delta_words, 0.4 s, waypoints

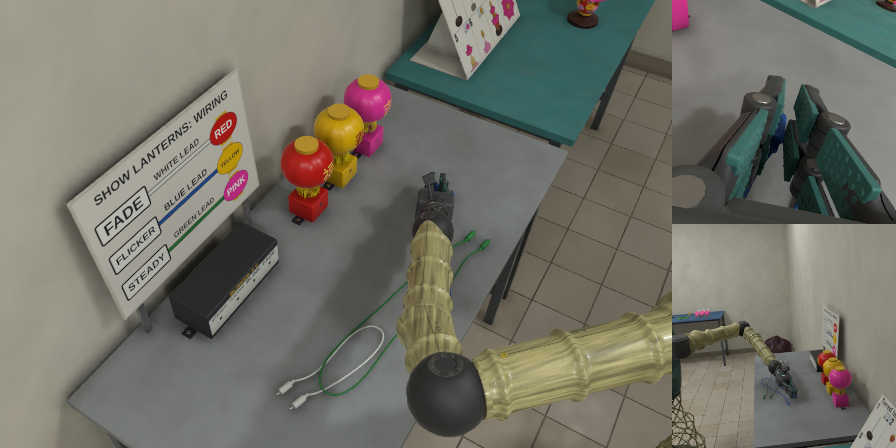R 248 1086 1090, 17 33 93, 98 -1 -18, 11. Base. Camera 1142, 1 75 66, 100 -1 0

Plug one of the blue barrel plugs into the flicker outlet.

R left 33 up 38 near 33 tipnear 9 ccw 7 tipleft 1 close 5 B500500500
